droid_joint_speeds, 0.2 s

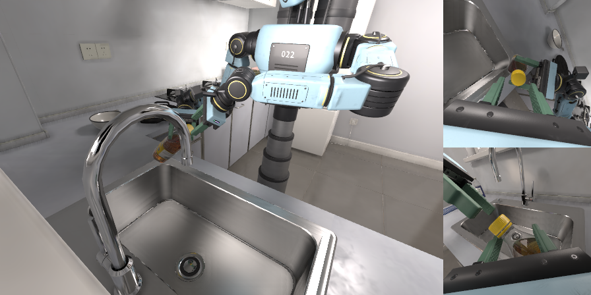R joints -5 17 6 121 -123 54 -39, 460 -208 153, 77 55 -32, 60 -80 6, 62. L joints 79 12 -88 87 -88 45 -153, 450 -150 207, 4 -71 -70, -69 -53 50, 52. Torso joints 324. Camera 904 251 460, -73 -48 -49, -56 83 3

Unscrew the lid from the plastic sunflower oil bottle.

[0.00, 0.00, 0.00, 0.00, 0.00, 0.00, 0.00, 0.46, -0.01, -0.04, -0.01, -0.04, -0.01, -0.01, -0.01, 0.53, 0.000]
